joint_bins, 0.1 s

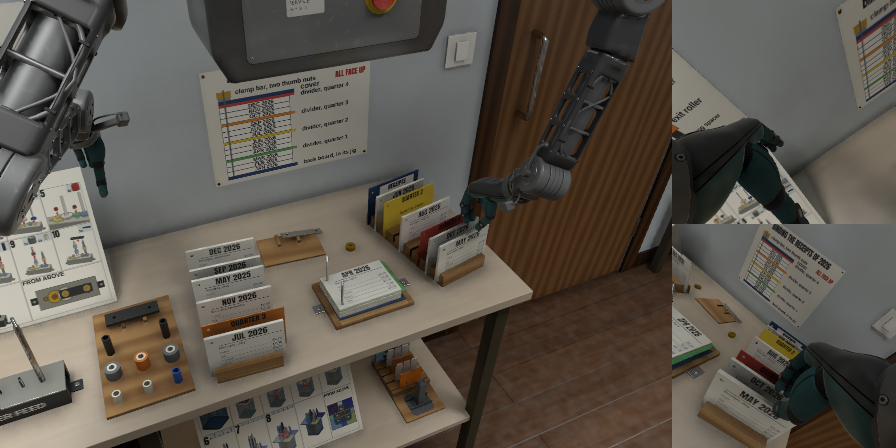R joints -45 70 -56 99 -92 -53 145, 32 -380 142, 14 2 -99, 97 18 14, 13, tips 15 33 124, 24 60 125, 7 61 126, -10 41 66. L joints -54 35 13 134 18 -45 22, 284 347 295, 0 0 -100, -100 0 0, 96, tips 15 12 123, 21 -106 124, 4 -106 125, -13 -107 122. Torso joints 681. Base. Camera -777 295 915, 73 -31 -61, -39 -92 0

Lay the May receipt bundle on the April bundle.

130 125 128 124 126 130 129 34 128 128 128 128 128 128 128 128 128 128 128 128 128 128 128 128 128 128 128 255 128 128 128 128 128 128 128 128 128 128 128 128 128 128 128 128
